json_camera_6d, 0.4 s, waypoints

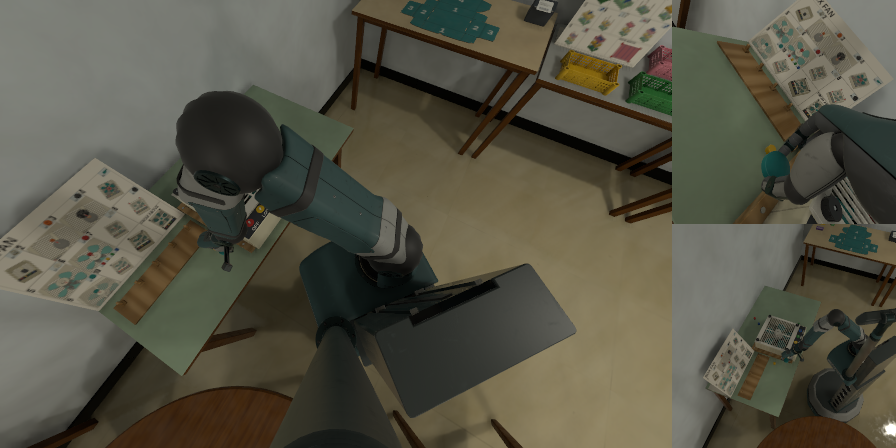R -370 82 736, -1 36 93, -98 -17 6, 19, tips 15 23 124, 15 69 125, 6 45 63. Base. Camera 1573, 0 -36 -93
{"arm": {"position": [-0.370, 0.082, 0.736], "rotation": [-0.176, 0.917, -0.358, -0.984, -0.167, 0.057], "gripper": 0.019, "thumb": [0.015, 0.023, 0.124], "index": [0.015, 0.069, 0.125], "middle": [0.006, 0.045, 0.063]}, "base": [0.000, 0.000, 0.000]}

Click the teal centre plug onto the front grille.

{"arm": {"position": [-0.377, -0.005, 0.686], "rotation": [-0.288, 0.892, -0.349, -0.958, -0.268, 0.104], "gripper": 0.003, "thumb": [0.016, 0.039, 0.121], "index": [0.017, 0.054, 0.121], "middle": [0.006, 0.045, 0.063]}, "base": [0.000, 0.000, 0.000]}
